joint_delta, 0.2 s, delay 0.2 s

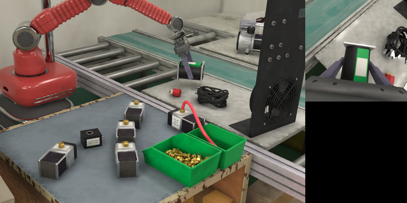R joints -54 53 64 -11 42 26, 525 641 75, 31 22 -93, 57 -82 0, 94. Camera 1886 -933 838, -66 63 -41, 68 73 3

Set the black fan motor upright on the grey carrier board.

R500502505499493504490
